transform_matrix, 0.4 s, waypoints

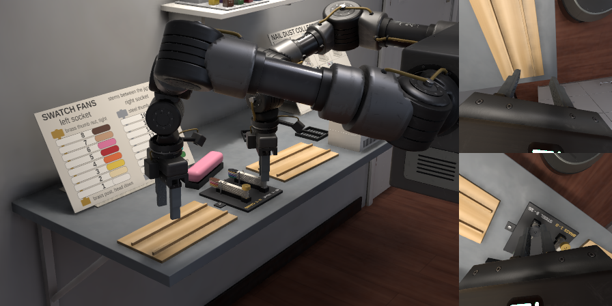R 544 -26 56, -1 -1 -100, -67 74 0, 20. L 547 340 110, 0 0 -100, -90 43 0, 60. Base. Camera -303 1290 743, 55 -75 -37, -81 -59 0
right matrix: -0.744 -0.668 -0.006 0.544 -0.668 0.744 -0.005 -0.026 0.008 0.000 -1.000 0.056; gripper: 0.020
left matrix: -0.430 -0.903 0.003 0.547 -0.903 0.430 0.004 0.340 -0.005 -0.001 -1.000 0.110; gripper: 0.060
base: 0.000 0.000 0.000

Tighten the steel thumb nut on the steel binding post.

right matrix: -0.834 -0.552 -0.007 0.544 -0.552 0.834 -0.005 -0.026 0.008 -0.001 -1.000 0.055; gripper: 0.035
left matrix: -0.429 -0.903 0.003 0.548 -0.903 0.429 0.003 0.340 -0.004 -0.002 -1.000 0.110
